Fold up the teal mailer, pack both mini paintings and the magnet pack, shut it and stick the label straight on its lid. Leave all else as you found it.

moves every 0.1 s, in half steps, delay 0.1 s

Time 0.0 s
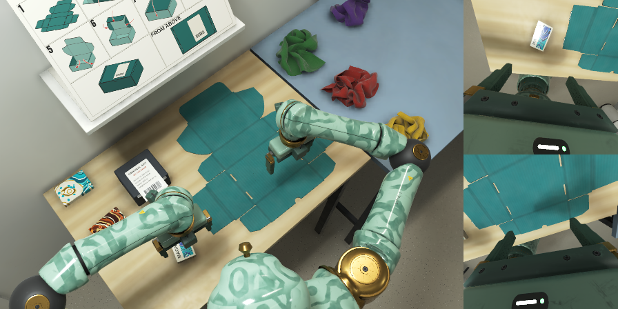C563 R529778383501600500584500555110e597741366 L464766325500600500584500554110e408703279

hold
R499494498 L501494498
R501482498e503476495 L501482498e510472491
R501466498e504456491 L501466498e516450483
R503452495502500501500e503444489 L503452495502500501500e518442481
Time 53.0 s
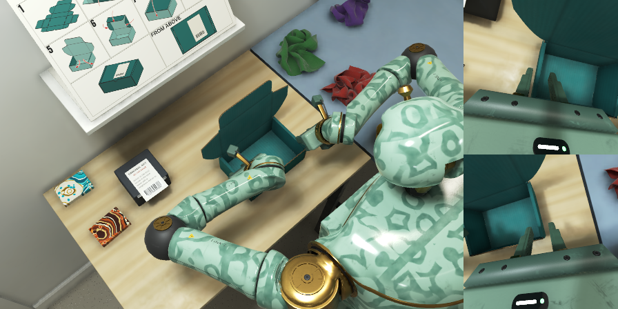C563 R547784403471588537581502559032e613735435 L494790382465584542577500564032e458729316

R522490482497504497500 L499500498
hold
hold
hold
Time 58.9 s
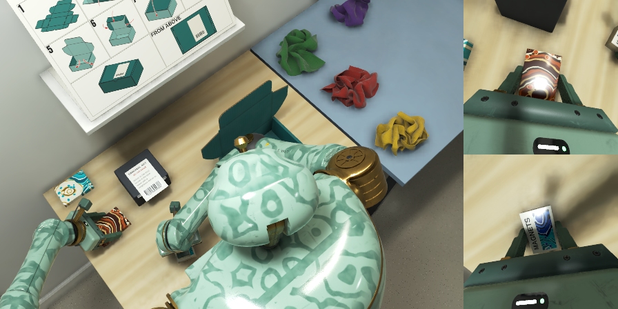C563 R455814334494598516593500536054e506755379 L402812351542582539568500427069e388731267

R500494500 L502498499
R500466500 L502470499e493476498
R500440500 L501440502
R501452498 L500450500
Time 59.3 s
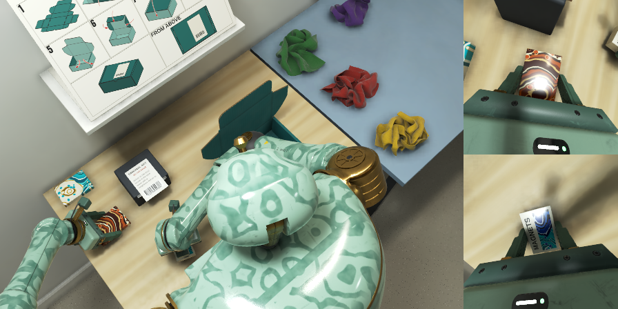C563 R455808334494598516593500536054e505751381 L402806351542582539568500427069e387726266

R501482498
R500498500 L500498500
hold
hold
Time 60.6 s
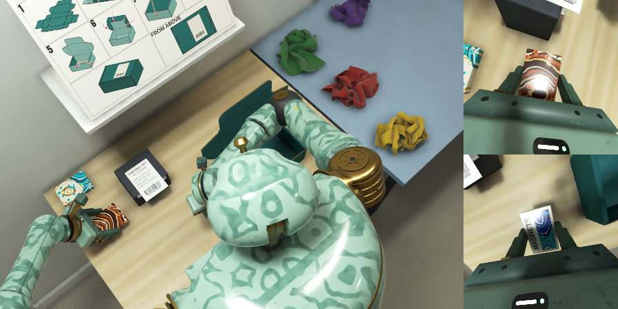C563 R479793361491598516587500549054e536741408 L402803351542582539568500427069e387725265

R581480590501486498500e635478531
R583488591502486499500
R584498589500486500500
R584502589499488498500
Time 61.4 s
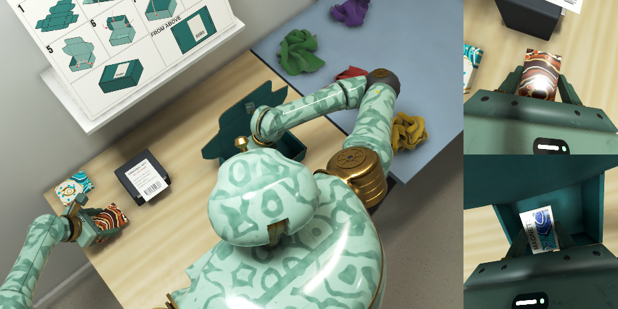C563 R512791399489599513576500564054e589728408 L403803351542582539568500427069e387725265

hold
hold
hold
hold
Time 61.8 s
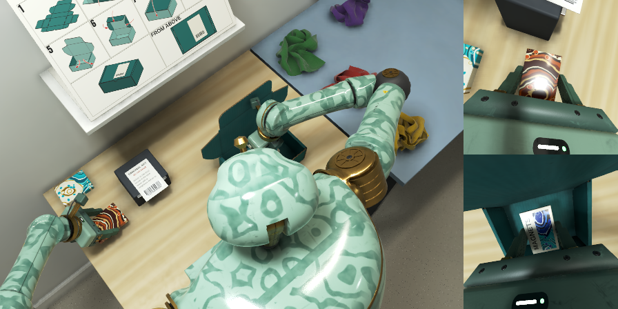C563 R512791399489598514576500565054e589728408 L403803351542582539568500427069e387725265

R501498498
hold
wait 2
R495532504
R492564508
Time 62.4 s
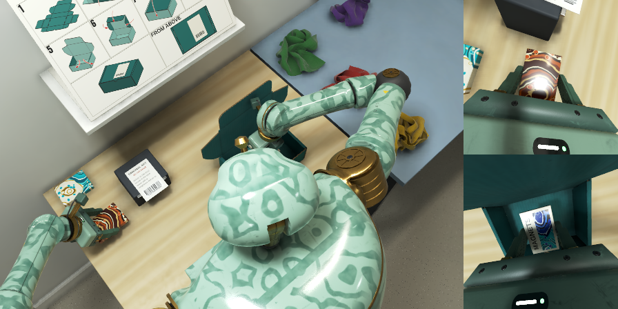C563 R512792399489598514576499565054e589730407 L403803351542582539568500427069e387725265

R494582508
R499582502
R499568498
R502546499500500500513
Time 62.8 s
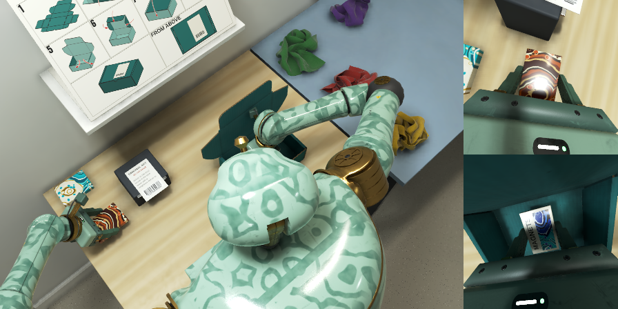C563 R511809400489599513576500565054e586737406 L403803351542582539568500427069e387725265

R502522499
hold
hold
hold
R500500500
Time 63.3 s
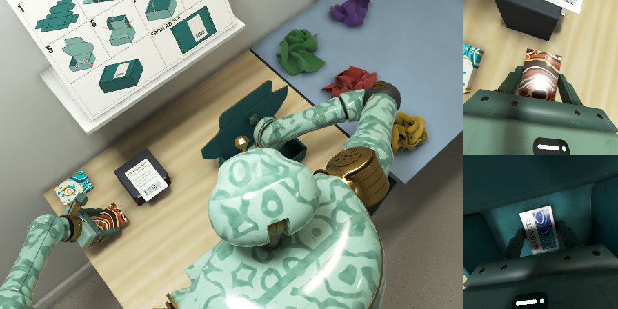C563 R511813400489599513576500565067e586738405 L403803351542582539568500427069e387725265

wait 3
R499448498 L542460501504500499500
R502398499 L583424502505500496500
R517388508501494502500 L608418508508500498500
R536406519501488502500 L614432516506500498500
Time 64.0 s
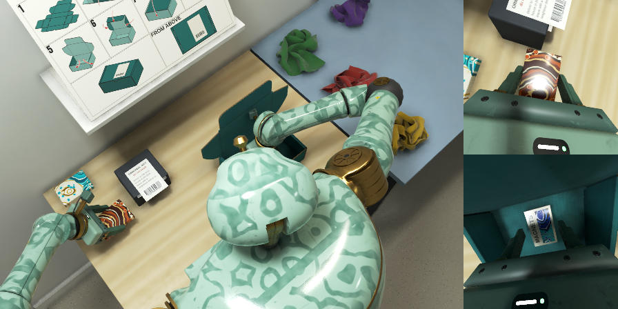C563 R512800401489598514576500565067e590731407 L414794351543580541568502427069e386719262

R564436538501480502500 L623448524503502497500e497468542
R590460554499474504500 L627462532503502497500
R603474559499470504500 L628476537
R604476561501472504500 L628486542
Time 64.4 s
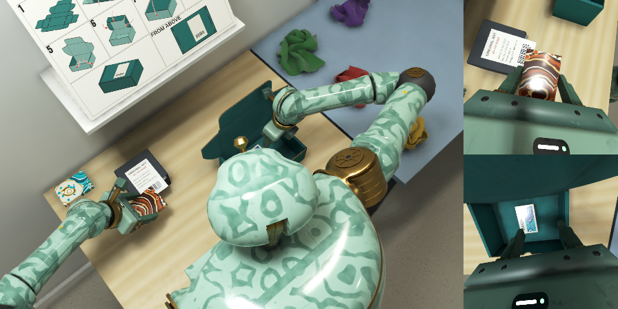C563 R527788410484598511564502576067e608714397 L440784357544579544568503426069e386714276

R602480561501472502500 L627494546500502500500
R602482561501472502500 L625498549
R604482561501472504500e537454446 L626504551
R596482557501474504500 L624506553500500500500
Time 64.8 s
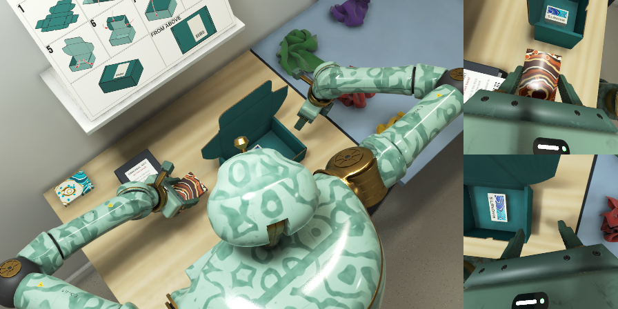C563 R545785421480598508550503587067e617703388 L464783366544579543567503426069e392716293

R561488535502482501500 L622508558499502502500
L618510561
L617514563496500501500
R498498499500500500500 L614512568496502499500
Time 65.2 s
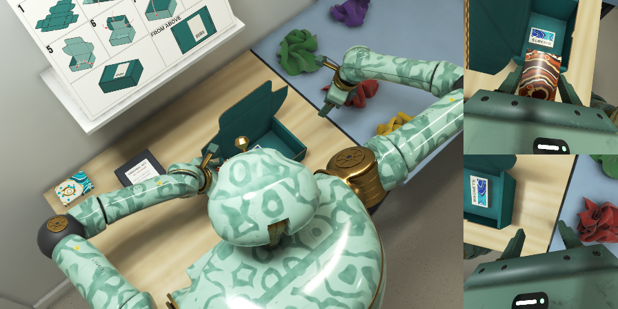C563 R559782430477597507539503592067e621699382 L490785378544580542566503425069e408722316

L611512571496502501500
L599512574496502501500
R499500498 L557512573496500501500
L512510565
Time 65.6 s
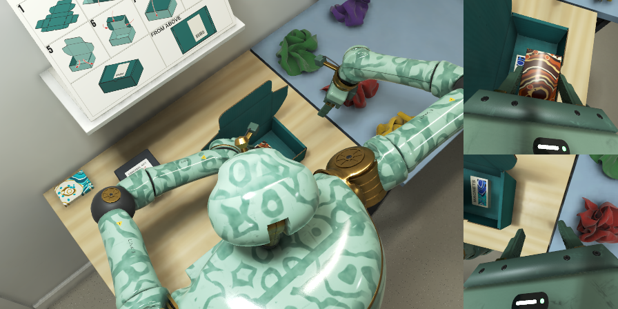C563 R559782430477597507539503592067e621699382 L516788395544582537564501423069e437726334

L490506540
hold
L497500503500500500500
hold
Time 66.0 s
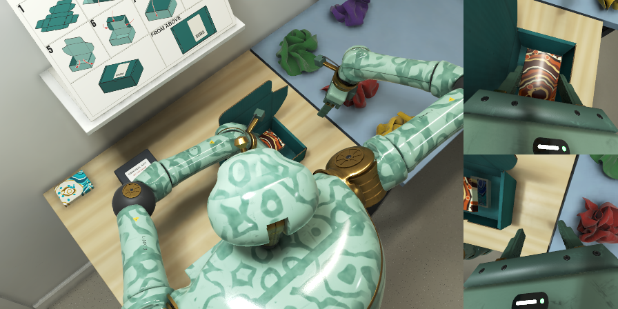C563 R559782430477597507539503592067e621699382 L516790402544582537564500423069e440727334

L498500501
hold
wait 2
L498498501
hold
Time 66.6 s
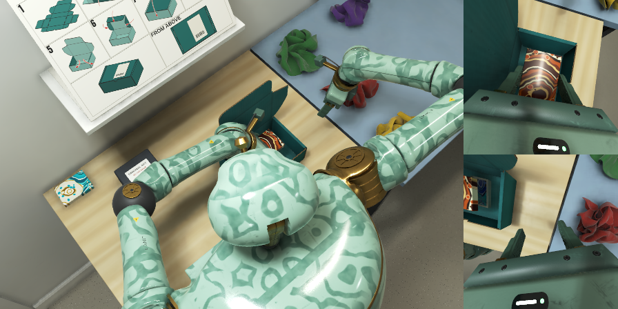C563 R559782430477597506539503592067e621699382 L515790402544582537564500423069e440727334

hold
L499500498
hold
L503514495
L508538492e510518497
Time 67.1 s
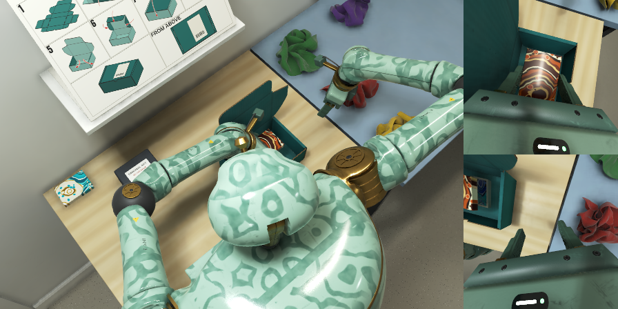C563 R559782430477597507539503592067e621699382 L515791402544582537564500423069e440728334

L508558492e515530494
L505568495e518540491
L501562496e518540491
L499546498e512528492
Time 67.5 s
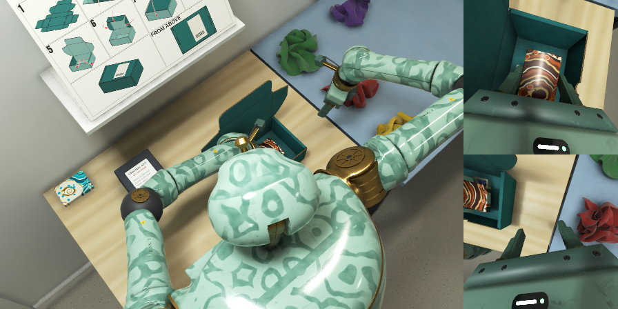C563 R559782430477597507539503592067e621699382 L516804401544582537564500423069e443736333

L499526498500502500513
hold
L500502500500500500500
hold
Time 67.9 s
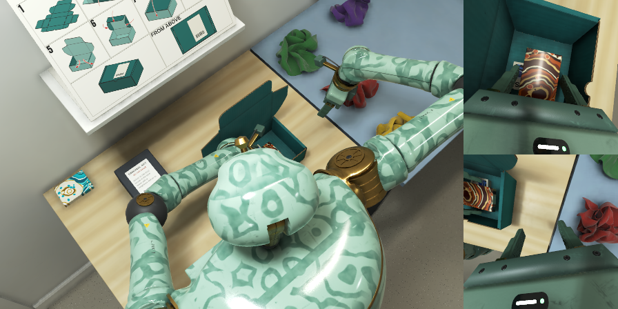C563 R559782430477597506539503592067e621699382 L516808401544582536564500423082e445738332

hold
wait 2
L499444498
L501394496
L506398478500496500500
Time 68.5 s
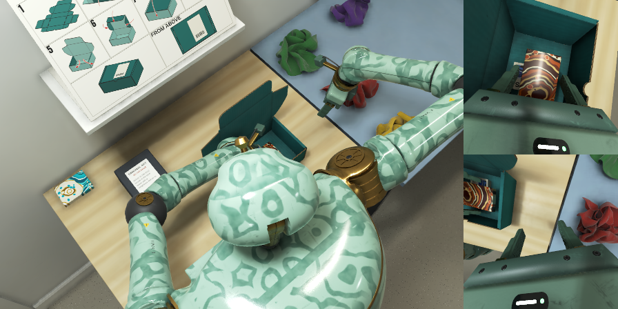C563 R559782430477597506539503592067e621699382 L516804401544582536564500423082e443736333

L506432455500490500505
L468462436502476499500
L422480428504462499503
L394490430503454497500
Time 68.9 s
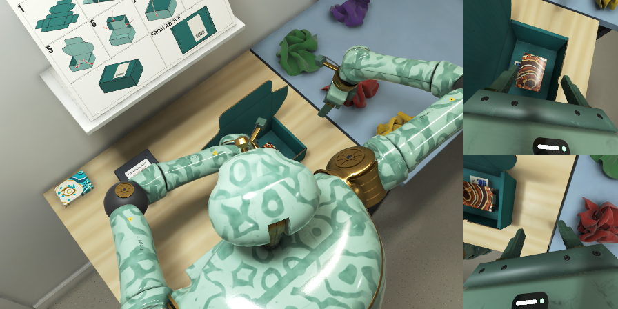C563 R559782430477597506539503592067e621699382 L515788393540582541570501429087e433724333

L384492439503454497504
L378494448503456497500
L374496458504460499504
L371498469502462499500
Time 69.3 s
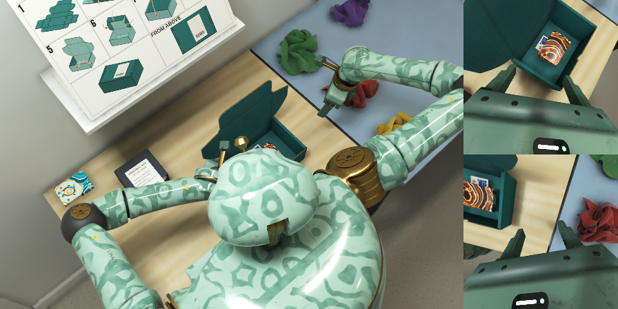C563 R559782430477597506539503592067e621699382 L491785380526579555590501456094e413726319

L368500478502464499503e433494421
L367502485502466499500e440490419
L366502489502466499503e449490419
L368502495502466499500e459490424
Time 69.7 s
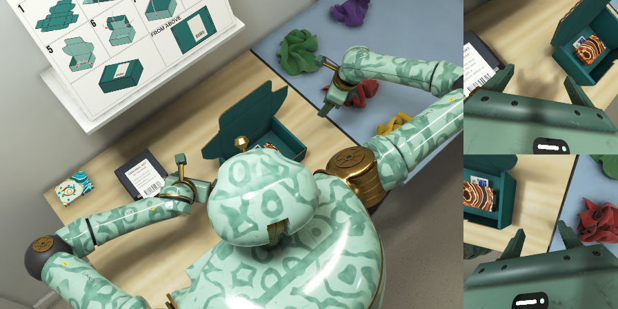C563 R559782430477597507539503592067e621699382 L459785374510578562599501484105e395725298

L365504500502468499503e464488429
L366504503502470499500
L369506505502470499500
L369508507502470499500
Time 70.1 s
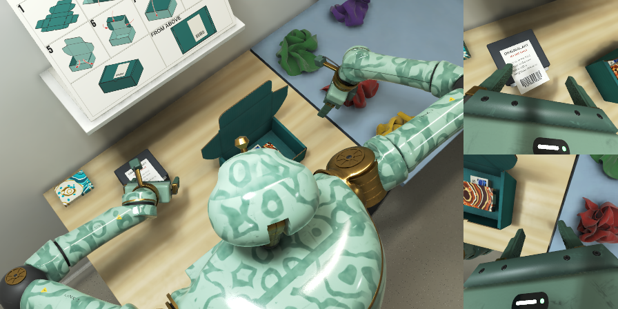C563 R559782430477597506539503592067e621699382 L431786374496577564600500507107e389723284

L370510509502470499500
L370512511502468501500e494496479
L369516513502468501500e498498492
L372522516502468501500e501504504
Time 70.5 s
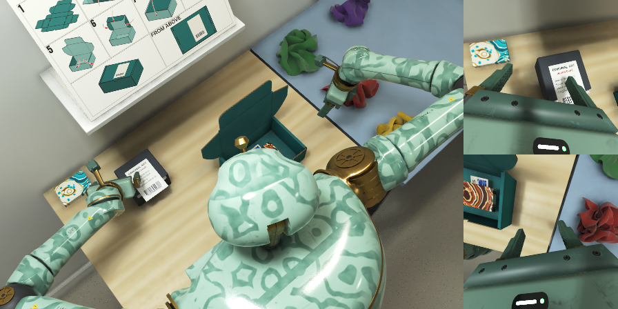C563 R559782430477597507539503592067e621699382 L402789376481576563595499530107e388722279

L375528520502468501500
L385536521501468504500
L396544522501470504500
L433558520501482504500
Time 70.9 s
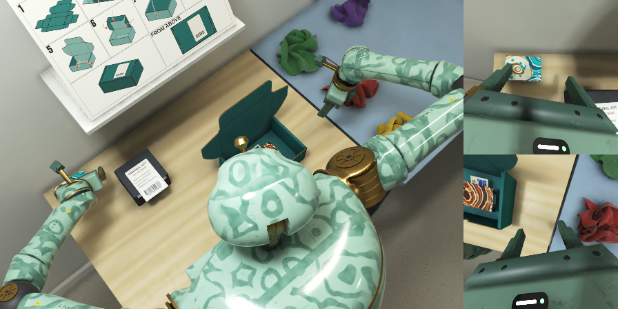C563 R559782429477597507539503592067e621699382 L379794380468575558587499549107e389725282

L464564518501492502500
L489542511
L500516506
L504502501501500502500
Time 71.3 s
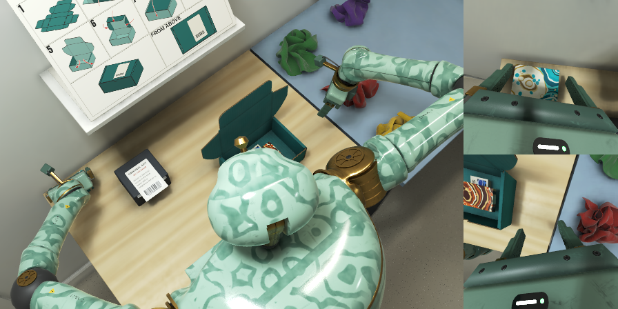C563 R558782430477597506539503592067e621699382 L368806384463575555583500556107e393732289

hold
hold
hold
hold
L502498501
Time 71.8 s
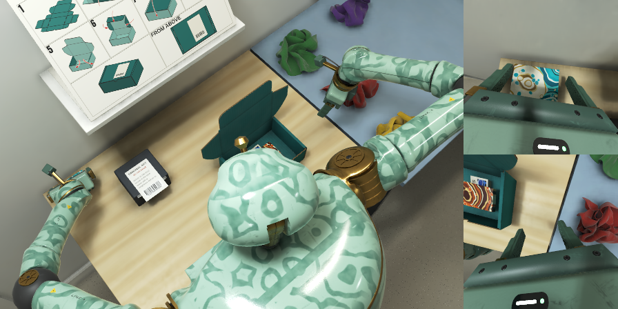C563 R559782430477597507539503592067e621699382 L369806384462574555582500557107e394732289

hold
hold
hold
L496500493500490500500
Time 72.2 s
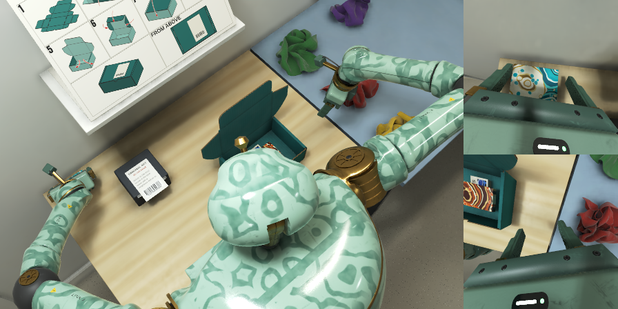C563 R559782430477597507539503592067e621699382 L369806384462574555583500556107e394732289

L491504490500482500500e504502505
L494522491500488500500
L497536497500496500489
L501528498
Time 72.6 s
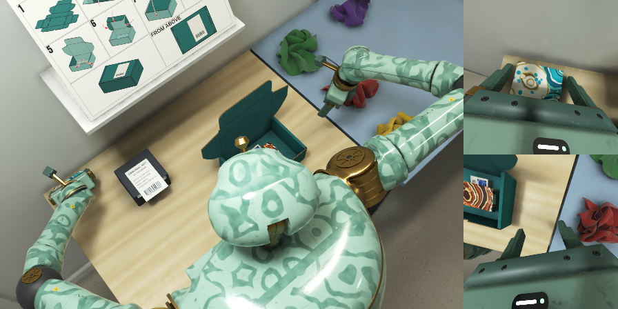C563 R559782430477597507539503592067e621699382 L368811383458574552577500563103e395735291

L502510499
hold
L501500498
L501472498
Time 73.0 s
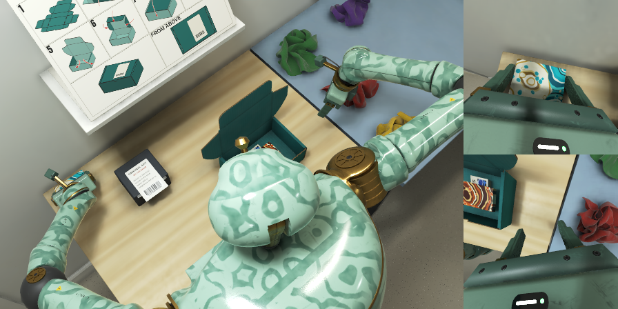C563 R559782429477597507539503592067e621699382 L368811383457574552577500563099e395736291

L500444500
L500450500
hold
hold
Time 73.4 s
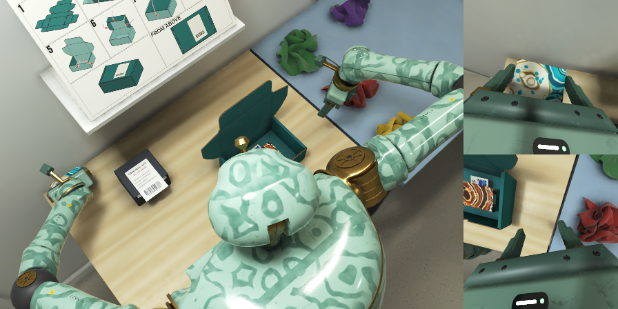C563 R559782429477597507539503592067e621699382 L368803382458574552578500563099e393732289

hold
L541478468e485486467
L583456434e472478437
L600446419500498500500e474480428
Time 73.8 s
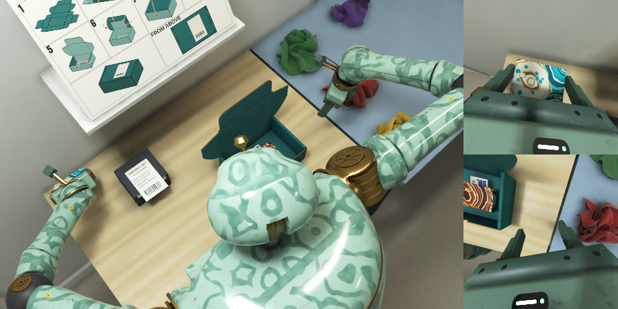C563 R558782430477597506539503592067e621699382 L373800378458574552578500563099e392730286

L599450421e484486440
L599450423e488486449
L599450423e493492458
L599448421e495494468
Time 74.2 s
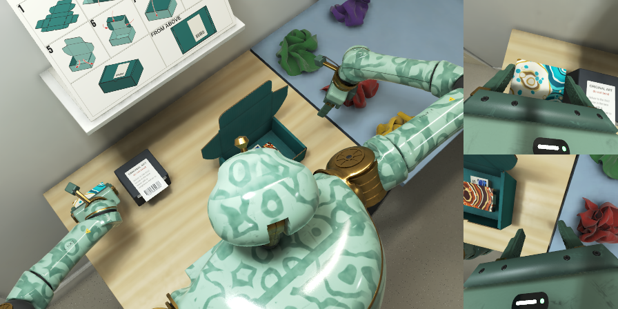C563 R559782430477597506539503592067e621699382 L397788359457574552577500564099e387726270

L592452427e497496480
L558470453e498498492
L522488482
hold
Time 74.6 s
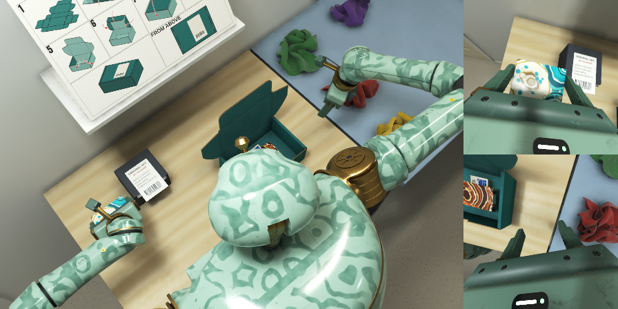C563 R559782429477597506539503592067e621699382 L410781349457574552577500564099e387726267

hold
L500500500
B499497500
B497491500
B494485499
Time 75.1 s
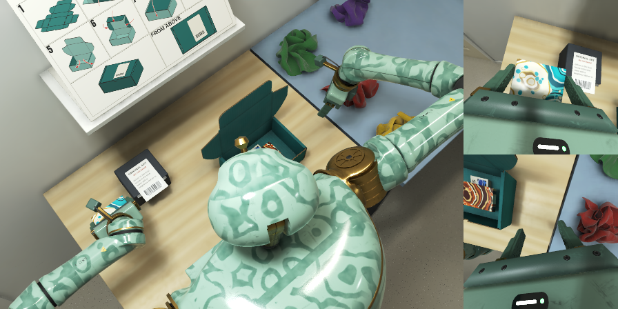C563 R559782430477597507539503592067e622699383 L411782349457574552577500564099e388726268

B491479499
B489473499
B488468499
B487464499
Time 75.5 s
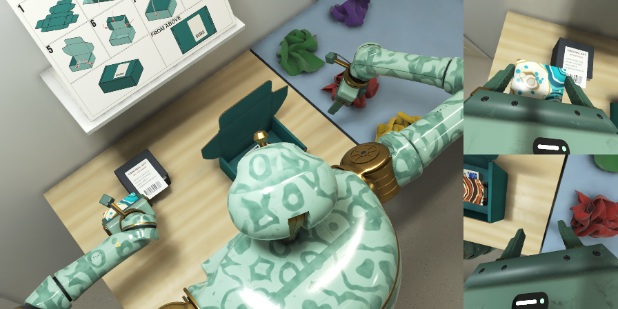C563 R568782432477597507539503592067e630699385 L419782352457574552577500564099e396726271

B485461499
B484458498
B483457498
B483456498
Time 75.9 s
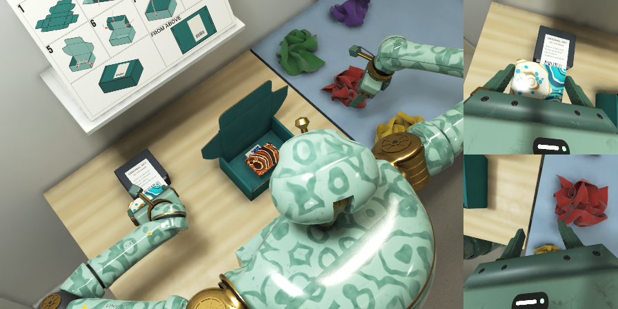C563 R588782439477597507539503592067e652699392 L439782359458574552578500563099e417726279

B483457499
B484459499
B484460499
B486463498
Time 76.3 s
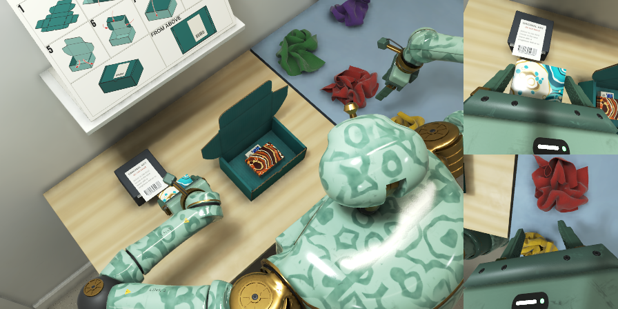C563 R607782445477597507540503592067e671699397 L458782366458574552578500563099e436726286

B488468499
B489472499
B491477499
B494483499
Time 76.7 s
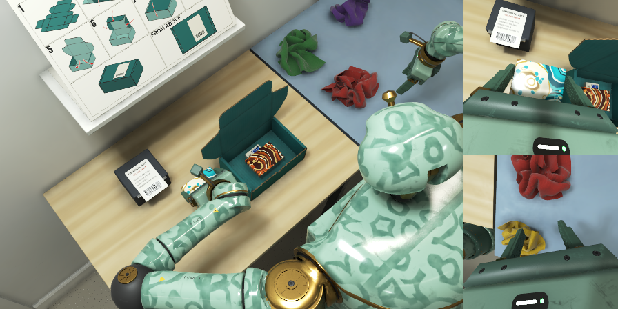C563 R621782449477597507540503592067e684699401 L472782371458574552578500563099e448726290

B496490500
hold
hold
hold
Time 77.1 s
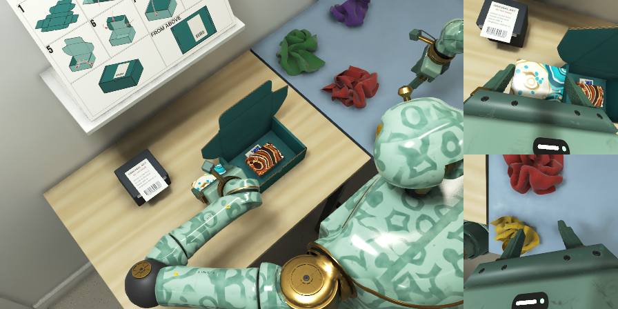C563 R625782450477597507540503592067e687699402 L475782372458574552578500563099e451726291

hold
hold
hold
hold
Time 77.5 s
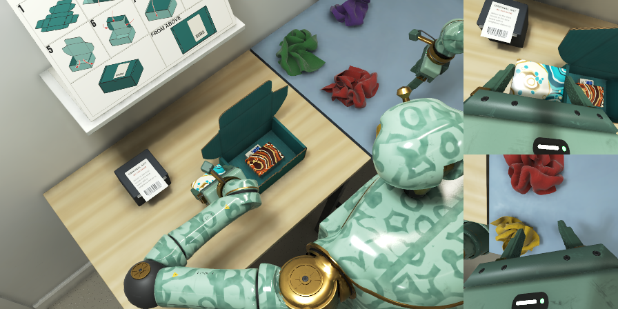C563 R625782450477597507540503592067e687699402 L475782372458574552578500563099e451726291

L535506528
L570514558
L588516571500498500500e539536620
L585516570e550530613
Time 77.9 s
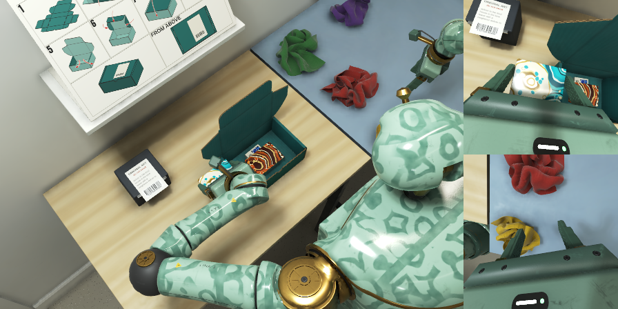C563 R625782450477597507540503592067e687699402 L485784380458574552578500563099e456731308

L585516568e557530603
L585516568e565530594
L585516568e569526587
L580514563502500499500e569520577
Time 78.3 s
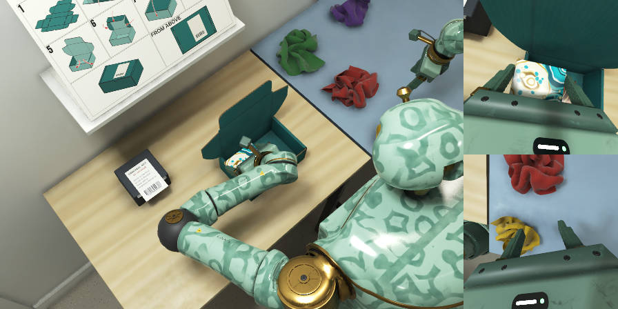C563 R625782450477597507540503592067e687699402 L500787393457575551577500564099e465736324

L552508538e546514546
L518502512
hold
hold
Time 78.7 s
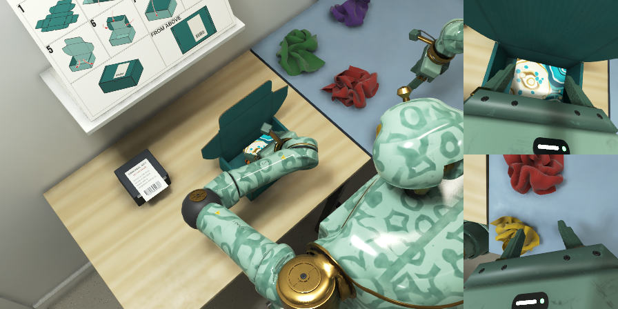C563 R625782450477597507540503592067e687699402 L511789402457574552577500564099e475739334

hold
L500498500
L498498501
hold
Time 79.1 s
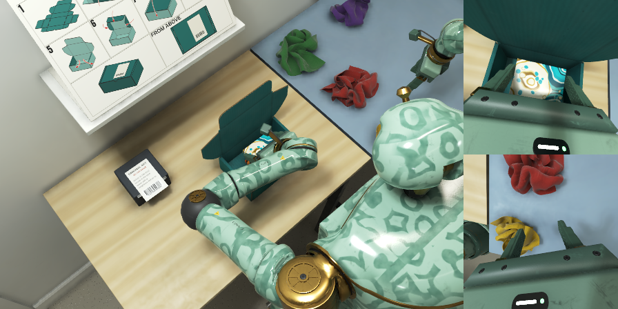C563 R625782450477597507540503592067e687699402 L511789402458574552577500564099e475739334

hold
hold
L499536498
L501568498
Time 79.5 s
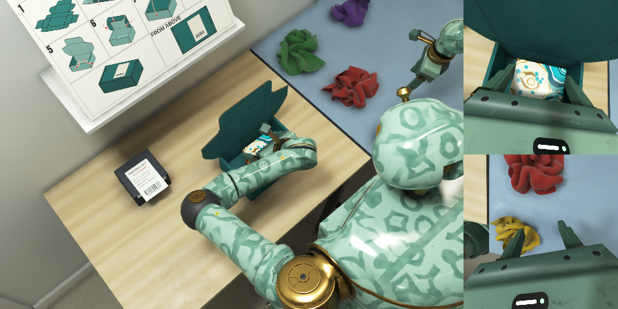C563 R625782450477597507540503592067e687699402 L511792402457574552577500564099e475740334

L503566497e515528496
L501544498500500500511e510514499
L501522498
hold
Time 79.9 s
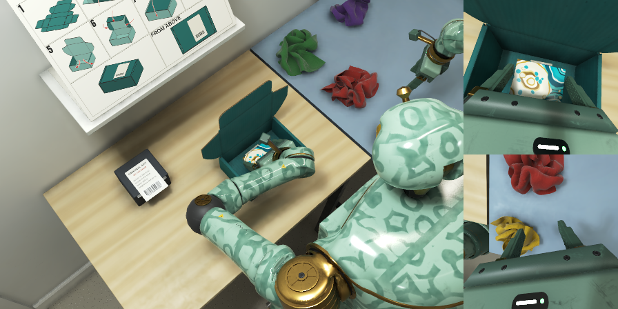C563 R625782450477597507540503592067e687699402 L511802402457574551577500564110e478745333

hold
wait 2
R445496494501480502496 L495452495498504501500
R387494489502458506492 L486410487496510501483
R362492488500450506500 L461420465492530500500e428436456
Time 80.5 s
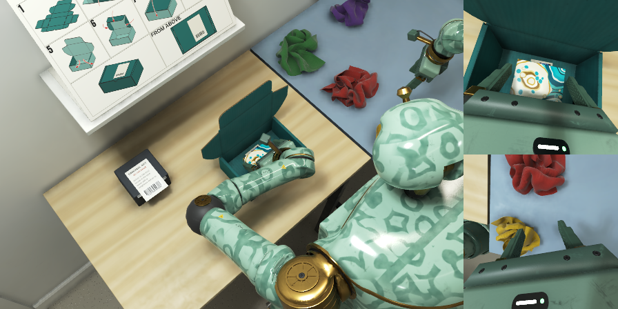C563 R617782449476597505530503595059e683703408 L511796401458575552578500562110e474741332

R362490488500450508496 L440450440488552501476e403426410
R362490488500450508500 L426466427484562500500
R364490487502448508496 L422474426482566501486
R366492487502448508500 L420478435482570501500
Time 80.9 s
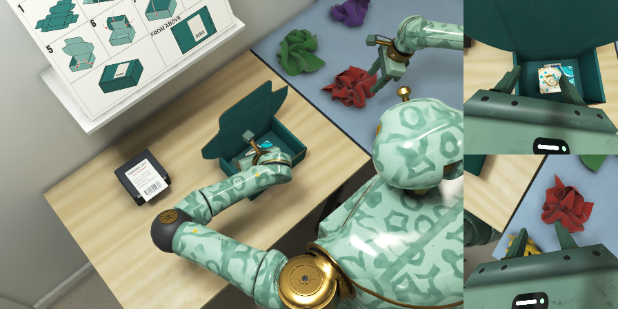C563 R588780447471595494493504600051e667718423 L498785389478580556595506529065e454725308

R366492489500450508500 L421478447484570500487
R368492488500452508500e383538551 L425476467484568500500
R370492488502452508500 L430478486484566500500
R368492488502452508500 L432478502484566502500
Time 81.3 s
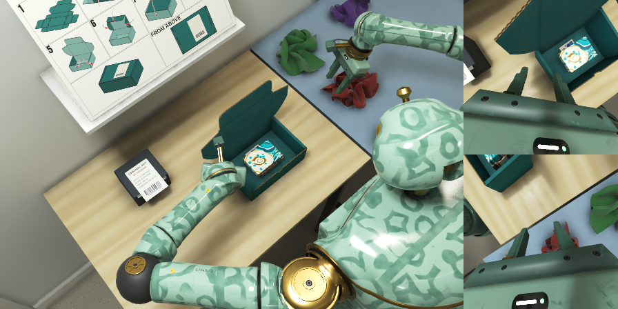C563 R559778444470594483456502590051e643727434 L482781379504587550597508478051e449713289

R373492489500454508500 L434478510484568502500
R417494492502470506500 L438480515484570502500
R470496496 L445480519485568500500
R500498500501498502500 L470484512490546501500
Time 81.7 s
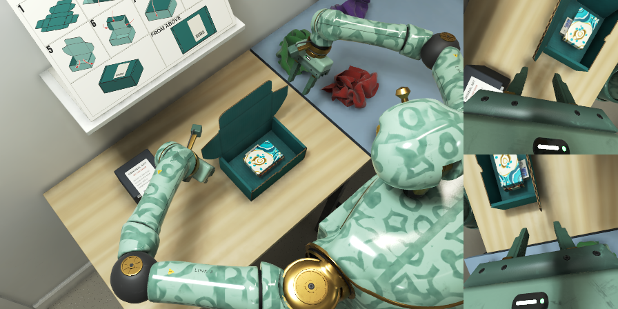C563 R538777442472593476434499575051e624730436 L469778381522591534579504439051e449710293

L493494504
R502500499 L499500498500502500500
hold
hold
